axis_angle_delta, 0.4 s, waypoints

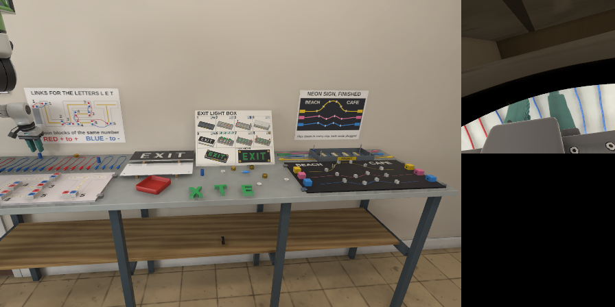R 909 289 56, 21 0 -98, -7 -100 -1, 28. Base. Camera -457 -581 537, 93 -12 -36, -12 -99 2

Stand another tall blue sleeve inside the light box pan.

position: 0.2 0.1 -1.7; rotation: 0.61 -0.78 0.13 0.3
base: 0.0 0.0 0.0
